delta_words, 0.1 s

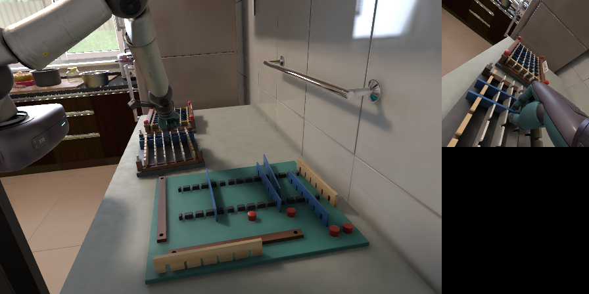R -234 383 1005, -2 100 6, -9 -6 99, 0, tips 15 35 125, 17 51 126, 7 44 68, -10 40 60, -21 39 56. Base. Camera 437, -3 40 92, 100 6 0

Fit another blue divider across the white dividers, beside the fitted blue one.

R up 21 near 1 open 14t500487499i498519499m500500502r500500502l501501500 B500500500
